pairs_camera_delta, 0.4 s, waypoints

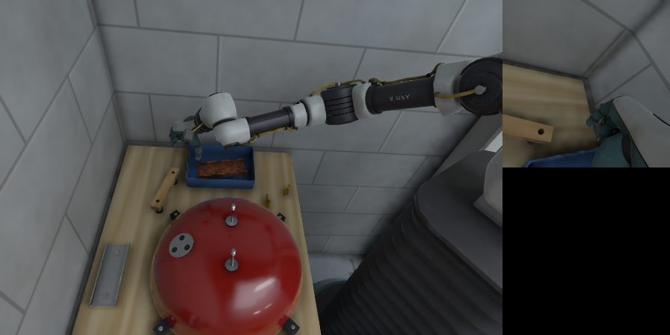R -194 -52 971, -11 67 74, -84 -46 29, 48, tips 15 4 124, 15 89 125, 6 44 74, -10 40 66, -22 39 59. Base. Camera 808, 11 -66 -74

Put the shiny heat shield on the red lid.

position x=+2 y=-1 z=+1 grip=-1 thumb thumb_x=+0 thumb_y=+0 thumb_z=+0 index index_x=-1 index_y=+1 index_z=+0 middle middle_x=+0 middle_y=+0 middle_z=+0 ring ring_x=+0 ring_y=+0 ring_z=-2 little little_x=+0 little_y=+0 little_z=-1 | base forward=+12 left=+6 turn_left=+2.8
